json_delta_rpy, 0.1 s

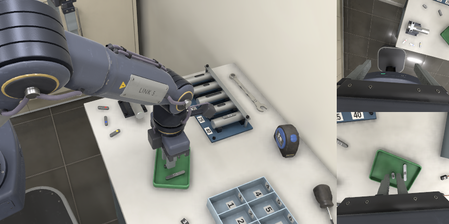R 463 -322 33, 0 0 -100, -17 -99 0, 17. L 378 7 256, 0 0 -100, 0 -100 0, 110. Camera 199 -710 699, 38 57 -73, 84 -54 2

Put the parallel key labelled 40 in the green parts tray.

{"right": {"position": {"x": 14.5, "y": 1.8, "z": 12.2}}}
